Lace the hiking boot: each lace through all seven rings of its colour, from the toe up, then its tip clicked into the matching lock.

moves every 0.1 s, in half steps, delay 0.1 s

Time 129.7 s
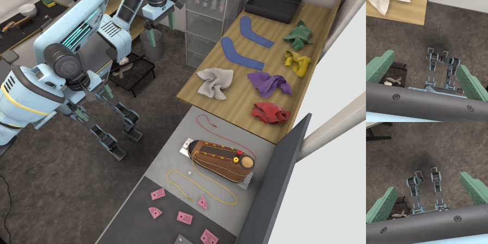C560 R415638344499600500442500418110e360613300 L472619414501600500442500419110e452597481

hold
R499494502e515514496 L499494502e490488502
R498478504e532524494 L497478501e477464502
R499462502e523500498 L497460501e470446501
R500454500e504468504 L497452501e474442498
R500452500e495456506 L500454500e481448497
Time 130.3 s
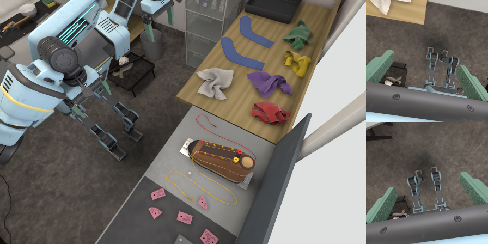C560 R415632345499600501442500418110e364615299 L472613414500600500442500419110e448590481

R501462498e494460504 L503462499e495458497
R504476497e495472502 L504476497e503472499
L504492497
hold
hold
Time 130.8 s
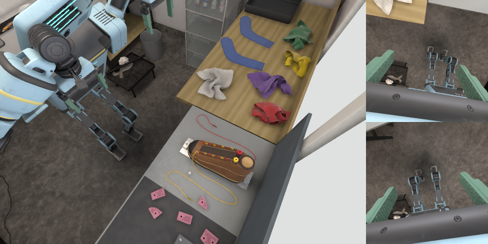C560 R415625344499600501442500418110e363606300 L472606413500600500442500419110e446580480

hold
L500500500
R500500500 B501500500
B509502501
B521504503
B533506505
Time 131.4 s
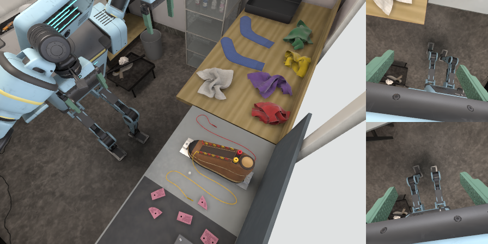C560 R416625344500600500442500418110e365606300 L473606413501600500442500419110e447580479

B544508506
B553509507
B559510507
B561511508
B562512508
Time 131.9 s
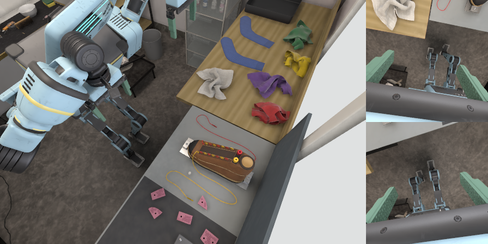C560 R441625335499600500444500417110e390606290 L496606405501600500444500417110e469580471

B558511508
B551509507
B543508506
B533506504
B521504502
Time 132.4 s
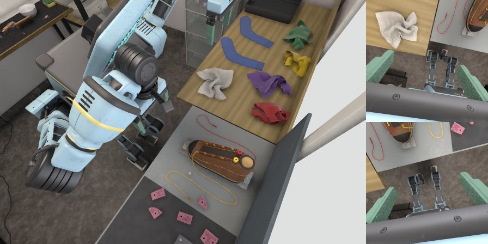C560 R470625325499600501446500416110e422606278 L524606397500600500446500416110e495580462

hold
hold
hold
hold
hold
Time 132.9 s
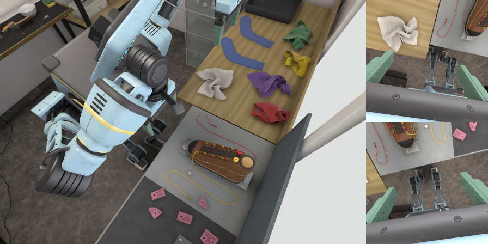C560 R476625324499600500447500415110e427606276 L529606396501600500446500416110e500580460

hold
hold
hold
hold
R501502503502500501500
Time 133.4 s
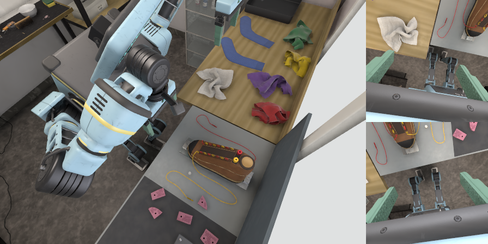C560 R476625323499600500447500415110e427606276 L530606396500600500446500416110e500580460

R501502507504500500500
R502502514509500500500
R501504521513502500500e497502496
R500506527516502499500e496502496
R500504531521502499500e496506494
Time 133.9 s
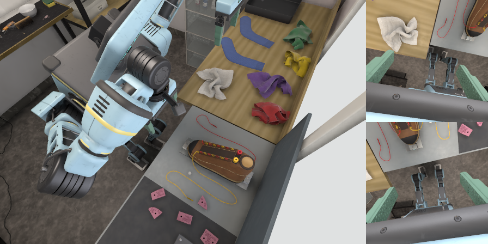C560 R477626326499600507446505416110e427607276 L530606396500600500446500416110e500580460

R501502538524504501500e496506494
R501500543528504503500e498506495
R500498549532506503500e497510492
R498494553534508504500e498514490
R497488555538508506500e498514490
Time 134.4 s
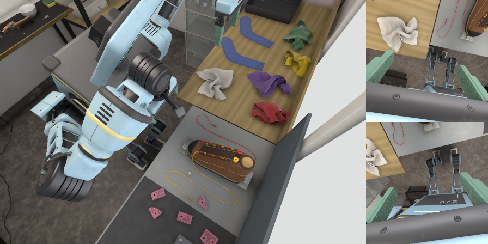C560 R477626337499595530443524421110e426609274 L530606396500600500446500416110e500580460

R498480557541510507500e495514488
R497474559545514509500e495516488
R499466560548516511500e495516488
R500458558551516515500e495516488
R502448555554518518500e496516489
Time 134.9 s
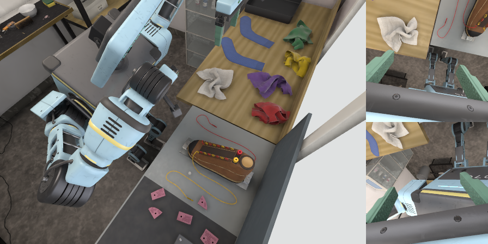C560 R476620353498576565433547443110e425612272 L530606396500600500446500416110e500581460

R506440546554520523500e493516487
R511434539556522526500e495518488
R519428530557524529500e494524486
R527424518558526532500e494524486
R533422506560528537500e491520487
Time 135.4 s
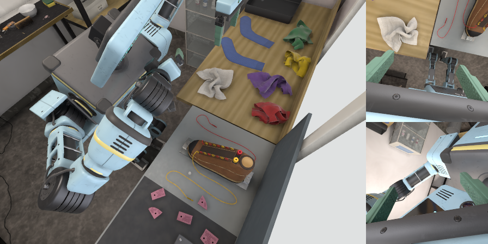C560 R479603365502534594414549484110e424617268 L530606396500600500446500416110e500580460

R541424494560528541500e491522487
R551428479559530543500e493524487
R559436467558530545500e491524487
R566448455557530547500e492520489
R572460442558532549500e492522489
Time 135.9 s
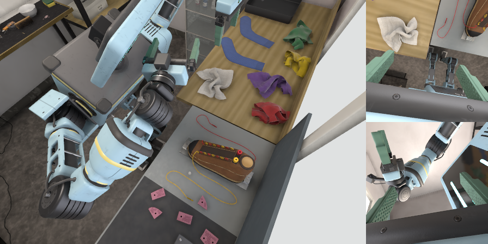C560 R489585363522489597404514524110e422622265 L530606396500600500446500416110e500580460

R575474432557532551500
R576490424555532555500
R576508420553530556500
R571528417551530555500
R567546417548532556500e495520493
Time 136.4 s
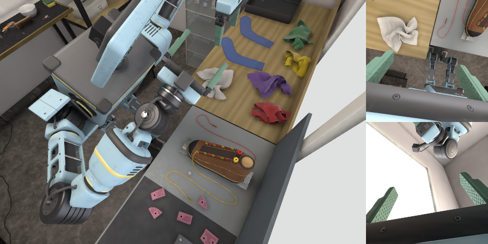C560 R511578343564464568427444539110e420628263 L530606396500600500446500416110e500581460

R559560418546532555500e495520493
R550574420544530556500e496524494
R536584424541530557500e494518495
R526594430536530557500e494514495
R516600438535528556500e496514496
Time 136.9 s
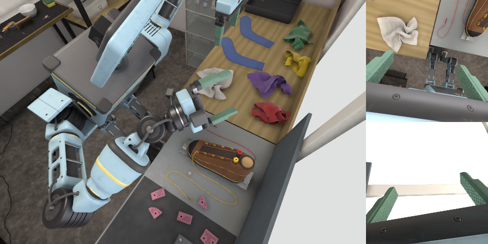C560 R525593323591481536472407522110e418634260 L530606396500600500446500416110e500581460

R504604444533528555500e494516495
R491606451529526553500e492518494
R479604458526526551500e495512497
R471602465522524549500e493512496 Le500500500
R463596470520522548500e496508498
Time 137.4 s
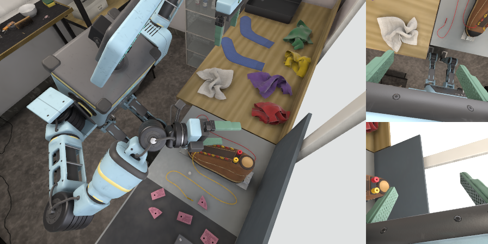C560 R527621307596523512525404491110e416638259 L530606396500600500446500416110e500580461

R457592474518520549500e496510498
R453578478513520545500e498508499
R448574483511518541500e496510498
R446568486510516539500e496510498
R449556490509514536500e498506499
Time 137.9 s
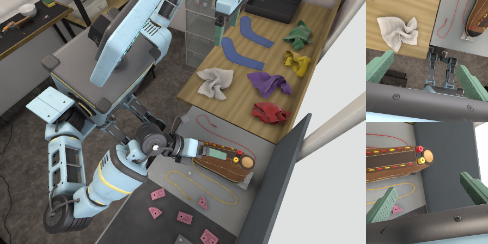C560 R514648300576565501561429466110e414641258 L530606396500600500446500416110e500580461

R451552491508512533500e498508499
R453542492505510530500e496508498
R456534494503508526500e498506499
R462528494502508523500e500502500
R469522495503506520500e498504499
